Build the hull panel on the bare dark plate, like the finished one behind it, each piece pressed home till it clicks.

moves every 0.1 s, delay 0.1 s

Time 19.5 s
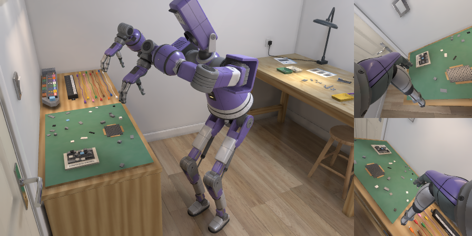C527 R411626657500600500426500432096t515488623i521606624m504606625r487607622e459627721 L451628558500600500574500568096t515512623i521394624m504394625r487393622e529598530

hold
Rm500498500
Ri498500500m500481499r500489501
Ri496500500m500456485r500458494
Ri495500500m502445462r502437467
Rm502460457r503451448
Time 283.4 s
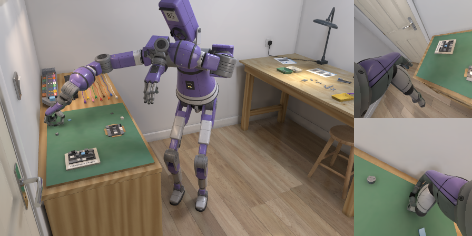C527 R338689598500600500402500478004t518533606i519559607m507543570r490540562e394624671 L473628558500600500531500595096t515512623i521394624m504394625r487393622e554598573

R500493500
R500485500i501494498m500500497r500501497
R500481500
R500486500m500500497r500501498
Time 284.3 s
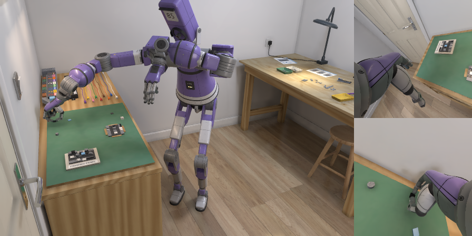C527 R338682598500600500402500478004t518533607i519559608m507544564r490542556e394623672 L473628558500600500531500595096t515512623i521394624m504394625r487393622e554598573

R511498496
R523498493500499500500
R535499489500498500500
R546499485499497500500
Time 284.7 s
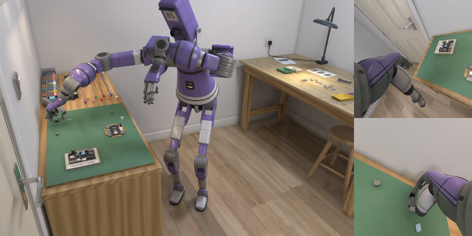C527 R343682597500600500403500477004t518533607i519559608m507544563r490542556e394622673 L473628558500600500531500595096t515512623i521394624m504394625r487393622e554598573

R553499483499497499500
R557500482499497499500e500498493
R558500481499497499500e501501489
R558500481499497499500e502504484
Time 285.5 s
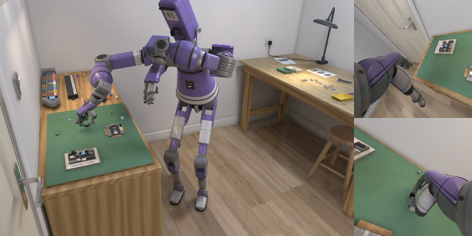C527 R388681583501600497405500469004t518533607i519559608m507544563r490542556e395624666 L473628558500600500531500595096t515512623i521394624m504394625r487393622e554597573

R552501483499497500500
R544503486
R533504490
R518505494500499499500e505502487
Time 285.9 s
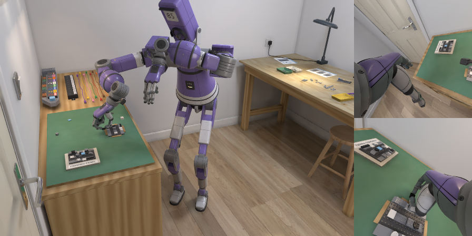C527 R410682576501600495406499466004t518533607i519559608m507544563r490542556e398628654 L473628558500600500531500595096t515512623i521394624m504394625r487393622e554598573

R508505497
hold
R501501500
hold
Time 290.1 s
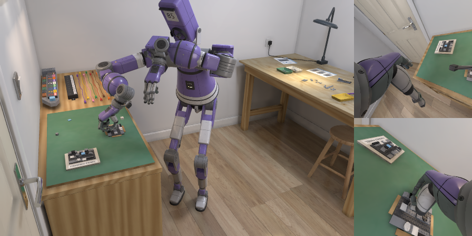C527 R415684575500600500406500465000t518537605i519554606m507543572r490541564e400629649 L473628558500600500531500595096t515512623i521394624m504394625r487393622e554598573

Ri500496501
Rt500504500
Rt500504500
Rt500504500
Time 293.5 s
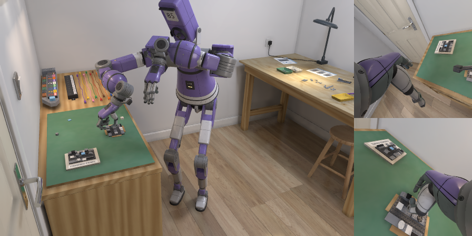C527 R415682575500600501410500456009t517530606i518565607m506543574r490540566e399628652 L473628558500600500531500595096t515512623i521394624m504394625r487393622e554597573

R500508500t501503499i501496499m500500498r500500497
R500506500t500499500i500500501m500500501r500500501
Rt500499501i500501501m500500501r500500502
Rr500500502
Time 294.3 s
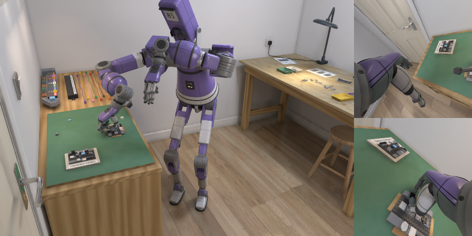C527 R415685575500600500411500455005t518532607i518561608m506543574r490540566e399629652 L473628558500600500531500595096t515512623i521394624m504394625r487393622e554597573

R500500500t500500499i500498499
Rt500502497i500496497m500500498r500500497
Rt501504497i501495496m500500497
Rt501506498m500500497r500500497
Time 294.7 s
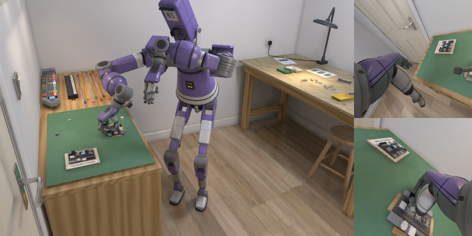C527 R415685575500600500411500455004t517532606i518559608m506543574r490540565e399629652 L473628558500600500531500595096t515512623i521394624m504394625r487393622e554597573

Ri501494498m500500497r500500497
R500500500t500505498m500500497
Rm500500497r500500497
R500499500
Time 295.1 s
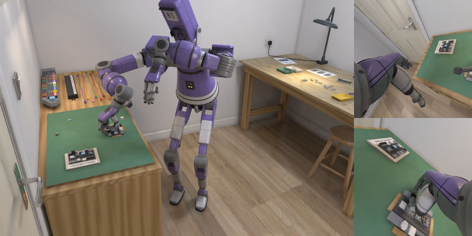C527 R415685575500600500411500455004t518533607i518559608m506543569r490540561e399629652 L473628558500600500531500595096t515512623i521394624m504394625r487393622e554597573

Rm500500497r500501497
hold
Rt500506497m500500497r500501498
hold
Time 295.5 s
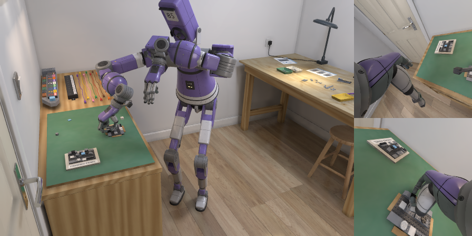C527 R415685575500600500411500455004t518533607i518559608m506543566r490541558e399629652 L473628558500600500531500595096t515512623i521394624m504394625r487393622e554597573

Rm500501498r500501498
hold
hold
R500498500
R500497500
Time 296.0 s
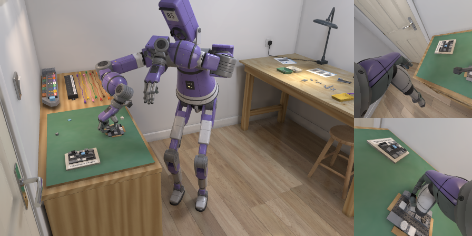C527 R415685575500600500411500455004t518533607i518559609m506544563r490542556e399629652 L473628558500600500531500595096t515512623i521394624m504394625r487393622e554597573

hold
hold
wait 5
R501501499500503499500
R502503499499505498500
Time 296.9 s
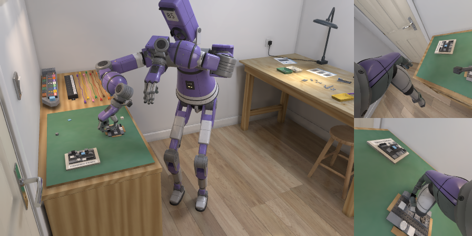C527 R415684575500600500411500455004t518533607i518559609m506544563r490542556e399629652 L473628558500600500531500595096t515512623i521394624m504394625r487393622e554597573

R502504499499505499500
R501503499500502500500
hold
R499501500
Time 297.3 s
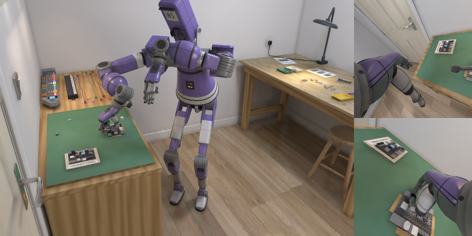C527 R415685574501600499409501460004t518533607i518559608m506544563r490542556e400630650 L473628558500600500531500595096t515512623i521394624m504394625r487393622e554597573

hold
R498501500
R498501499
R498501499
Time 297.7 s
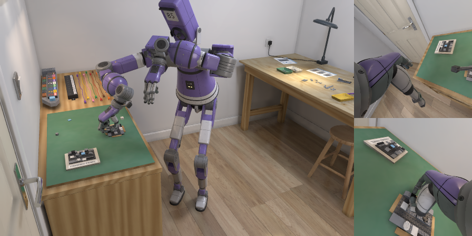C527 R415685574501600500409501459004t518533607i518559608m506544563r490542556e400630650 L473628558500600500531500595096t515512623i521394624m504394625r487393622e554597573

hold
hold
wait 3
R500500500500502500500
R501499500500503500500
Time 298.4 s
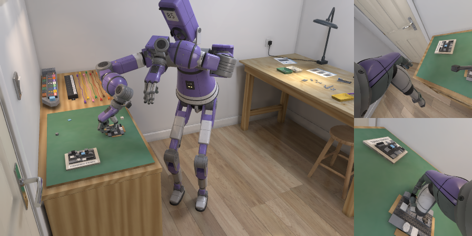C527 R415685574501600500409501459004t518533607i518559608m506544563r490542556e400630650 L473628558500600500531500595096t515512623i521394624m504394625r487393622e554597573

R502499500
R503500500500501500500
R502501500
hold
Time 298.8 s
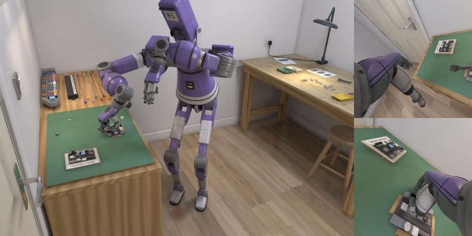C527 R415685574501600500407501462004t518533607i518559609m506544563r490542556e400630650 L473628558500600500531500595096t515512623i521394624m504394625r487393622e554597573

R500501500
R499501500
hold
R498501499
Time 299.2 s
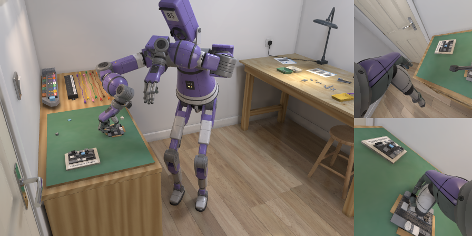C527 R415685574501600499407501462004t518533607i518559608m506544563r490542556e400630650 L473628558500600500531500595096t515512623i521394624m504394625r487393622e554597573

R498501499
R498501499
hold
hold
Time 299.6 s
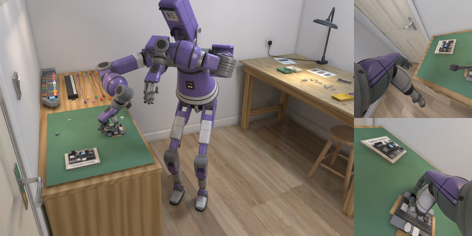C527 R415685574501600499407501462004t518533607i518559608m506544563r490542556e400630650 L473628558500600500531500595096t515512623i521394624m504394625r487393622e554597573

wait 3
R500500500500502500500
R501499500500504500500e501497496
R502499500
R503499501
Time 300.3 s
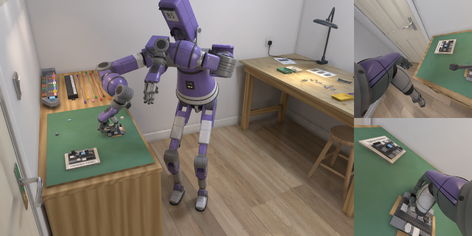C527 R415685574501600499406501465004t518533607i518559608m506544563r490542556e401630649 L473628558500600500531500595096t515512623i521394624m504394625r487393622e554597573

R502501501
R500502500
hold
hold
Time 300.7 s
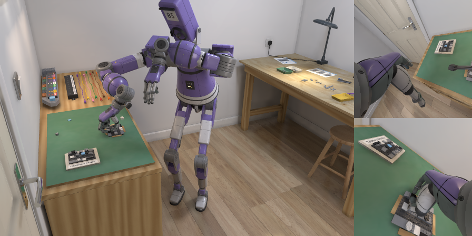C527 R415685574501600499406501465004t518533607i518559608m506544563r490542556e401630648 L473628558500600500531500595096t515512623i521394624m504394625r487393622e554597573

R499501500
hold
R498501499
R498501499
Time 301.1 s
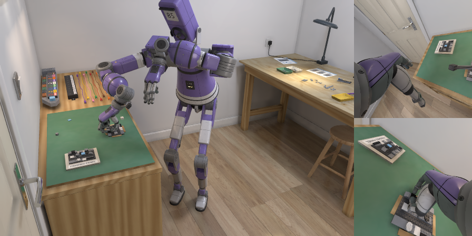C527 R415685574501600499406501465004t518533607i518559608m506544563r490542556e401630649 L473628558500600500531500595096t515512623i521394624m504394625r487393622e554597573

hold
hold
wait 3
R498502499t501510496i502491495r500500501
R499503500t501509496
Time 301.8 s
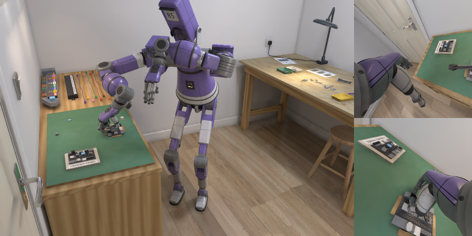C527 R415685574501600499406501465004t518533607i518559608m506544563r490542556e401630649 L473628558500600500531500595096t515512623i521394624m504394625r487393622e554597573

R499502500t500503499i500497499
R500501500t500499500i500501500r500500499
R500499500i500502500r500500499
R500497500501500501500t500498500i500503500
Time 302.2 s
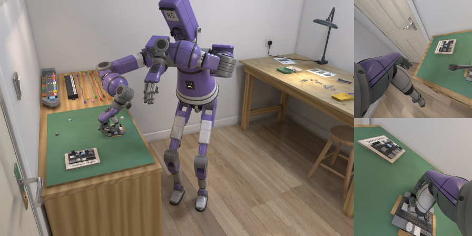C527 R415685574501600499406501465005t518532607i518559608m506544563r490542556e401630649 L473628558500600500531500595096t515512623i521394624m504394625r487393622e554597573

R500496499i499504500m500500501r500500501
Rt500500499m500499505r500499505
Ri500501500m500499507r500498507
Rt500503500i501496500m500500509r500498509
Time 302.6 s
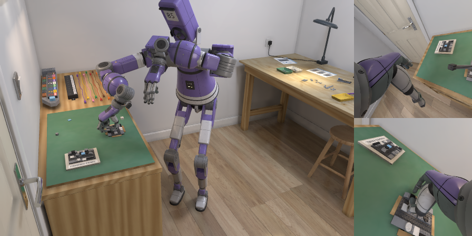C527 R415684574500600500406500465008t518530607i518563608m506544565r490542557e401629648 L473628558500600500531500595096t515512623i521394624m504394625r487393622e554597573

Rt500505500i501495500
Ri501495500r500500503
Ri500495500
Ri500495500
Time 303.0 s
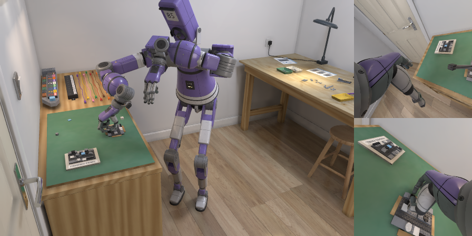C527 R415684574500600500406500465002t518535606i519558608m506544574r490540566e401629648 L473628558500600500531500595096t515512623i521394624m504394625r487393622e554597573

Rt499502500i500495500
Rt500502500i501496499
Rt500503500
R500500501t500504500
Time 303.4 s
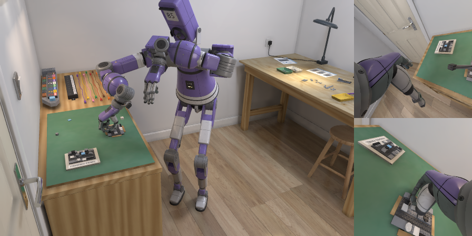C527 R415684574500600500406500465000t517537606i519553608m506544574r490540566e401629648 L473628558500600500531500595096t515512623i521394624m504394625r487393622e554597573

R502501504t500504500i500499500
R504503507t500505500
R503508505t500502498i500497498m500500499r500500499
R502513503m500500497r500500497
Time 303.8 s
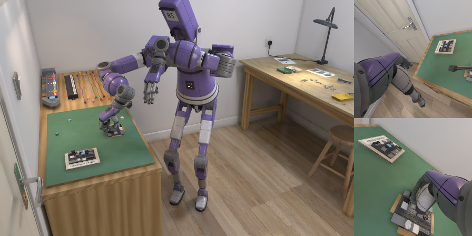C527 R416684575500600500406500465000t517540607i519552608m506544574r490540566e401630649 L473628558500600500531500595096t515512623i521394624m504394625r487393622e554597573

R502517502501500500500t501507496i501492496
R502520502t502512493i502488494m500500497r500500497
R502520502t503515492i503486493m500500497r500500497
Rm500500497
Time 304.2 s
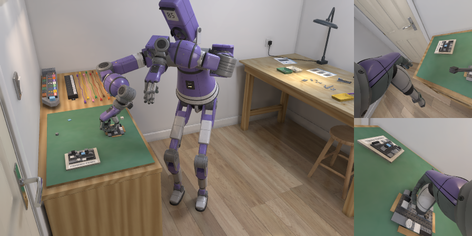C527 R416685575499600498406498466000t518540604i520551605m507544571r490540563e401631649 L473628559500600500531500595096t515512623i521394624m504394625r487393622e554597573

Rt502514493m500500497r500500497
Rm500500497
R503518502r500501498
R503507502t501510496i501492497m500500501r500500501
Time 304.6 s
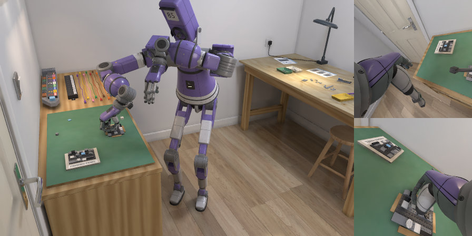C527 R416685575499600497406498466000t518541604i520551605m507544566r490540559e401631649 L473628559500600500531500595096t515512623i521394624m504394625r487393622e554598573

R502496502t501502500i500500501m500501503r500500504
R500492503t500490502i498512502m500500506r500499506e497492502
R495490504501499500500t499487502i497515502m500500506r500500506
R485491510500497500500m500499505
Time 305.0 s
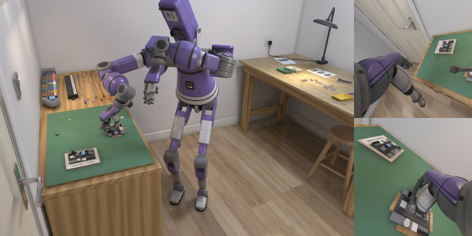C527 R416683576500600500406500465000t518536606i519558607m507544571r490540564e400630649 L473628558500600500531500595096t515512623i521394624m504394625r487393622e554598573

R475493516500495500500t500494500
R463495523500493500500
R454497529500492500500
R449498532500491500500
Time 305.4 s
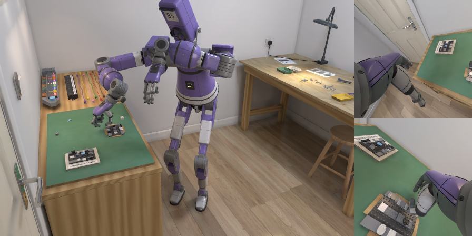C527 R404681583500600500409500458012t517528606i518566608m507544574r490540566e396626660 L473628558500600500531500595096t515512623i521394624m504394625r487393622e554598573

R446500535500490500500
R447500534500490500500
R445500535500491500500
R447500534500491500500
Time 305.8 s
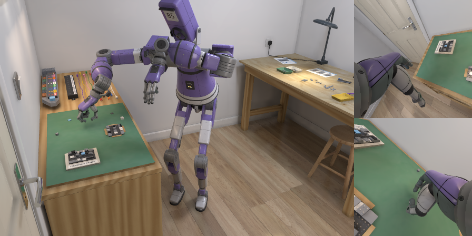C527 R382680597500600500416500446013t518528606i518566608m507544574r490540566e393620683 L473628558500600500531500595096t515512623i521394624m504394625r487393622e554598573

R448500533500490500500
R449501532500491500500
R454502529500492500500
R463504523500493500500
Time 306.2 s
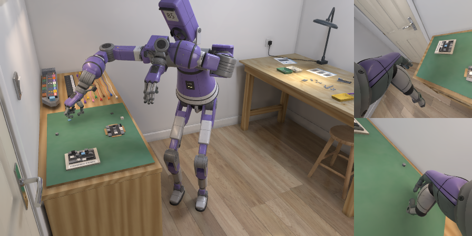C527 R360681611500600500424500436013t518528606i518566608m507544574r490540566e395615697 L473628558500600500531500595096t515512623i521394624m504394625r487393622e554598573

R473506517500495500500
R486506509
R494506504500499501500
hold
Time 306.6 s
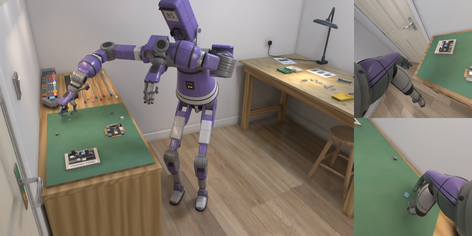C527 R350683616500600500428500431013t518528606i518566608m507544574r490540566e396614700 L473628558500600500531500595096t515512623i521394624m504394625r487393622e554598573

hold
hold
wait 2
R502505493
R503510488
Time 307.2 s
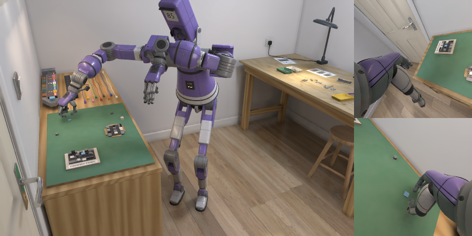C527 R350683617500600500428500431013t518528606i518566608m507544574r490540566e396614700 L473628558500600500531500595096t515512623i521394624m504394625r487393622e554598573

R503513490500500499500
R501511496
R500508500
R500505501
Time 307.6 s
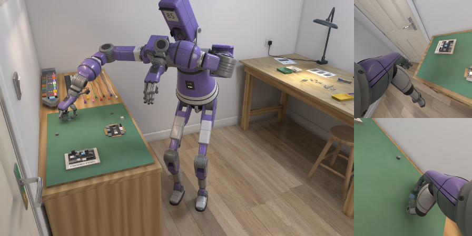C527 R351688613501600500428501431013t518528606i518566608m507544574r490540566e395616696 L473628558500600500531500595096t515512623i521394624m504394625r487393622e554598573

hold
hold
Rt500503500i500497500
Rt500505500i500495500
hold
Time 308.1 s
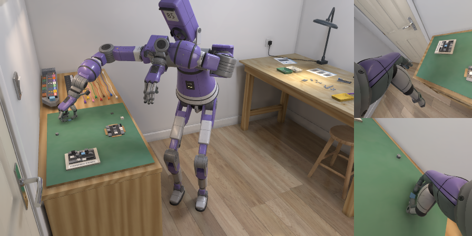C527 R351689613500600500428500431012t518528606i518565607m507544574r490540566e395616696 L473628558500600500531500595096t515512623i521394624m504394625r487393622e554598573

R500501500i500496500
Rt500502500i501496501
Ri501496501
Rt500499500i500500501
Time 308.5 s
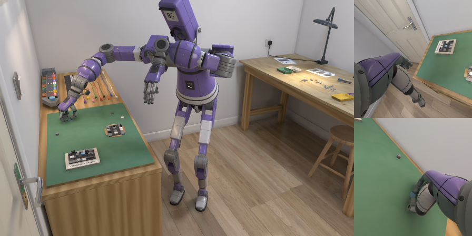C527 R351689613500600500428500431004t518533606i518560608m507544574r490540566e395616696 L473628558500600500531500595096t515512623i521394624m504394625r487393622e554598573

Rt500501499i500499499m500500499r500500499
Rt500503498i500497498m500500497r500500497
hold
Rt500504498i500495498m500500497r500500497
Ri501495498m500500497r500500497
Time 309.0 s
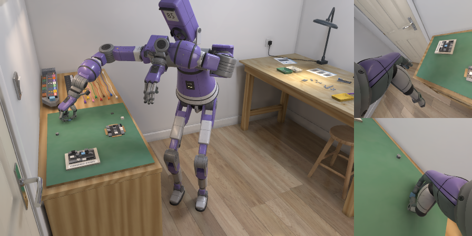C527 R351689613500600500428500431004t518533606i518560607m507544572r490540564e395616696 L473628558500600500531500595096t515512623i521394624m504394625r487393622e554598573

Rm500500497r500500497
R500498500m500500497r500500497
R500493500
R500485500m500500497r500501497
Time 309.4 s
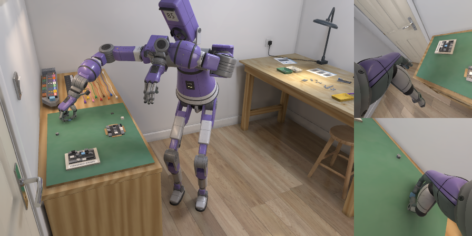C527 R351688613501600500428501431004t518533606i518560608m507544568r490540560e395616696 L473628558500600500531500595096t515512623i521394624m504394625r487393622e554598573

R500480500
R500486500m500500497r500501498
hold
Rm500501498r500501499
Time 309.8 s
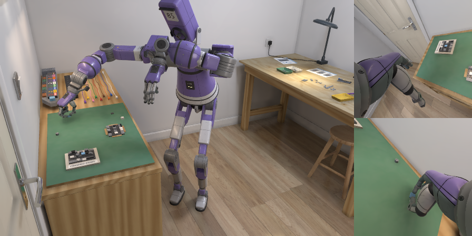C527 R351682613500600500428500431004t518533606i518559608m507544565r490541557e395615698 L473628558500600500531500595096t515512623i521394624m504394625r487393622e554598573

hold
R501499499
R504499498500501500500
R510498496500502500500
R520498492500504500500
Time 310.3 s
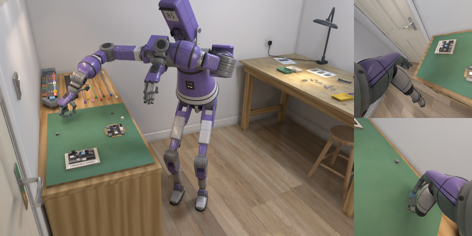C527 R352682613501600500427501431005t518533606i518559608m507545563r490542556e395615698 L473628558500600500531500595096t515512623i521394624m504394625r487393622e554598573

R530498487499506500500
R541499483499508500500
R548500480499509500500
R552500479500509499500
